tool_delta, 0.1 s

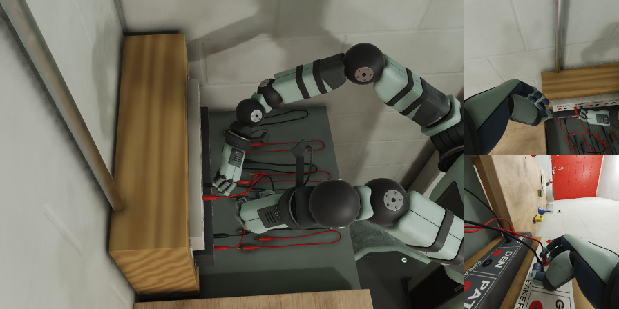R -43 1088 537, -55 81 -18, 8 -17 -98, 6, tips 15 26 90, 15 53 92, 6 36 62, -8 34 55. L 32 776 356, -8 79 60, 90 -21 39, 9, tips 13 -29 105, 18 -50 105, 3 -50 105, -10 -51 102. Base. Camera 1363, -1 87 50, 100 1 0

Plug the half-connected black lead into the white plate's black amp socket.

R501501500500500500494t500504500i501495500m500500501r500500500 L500501500500500500501t500500500i500499500m500500500r500499500 B500500500
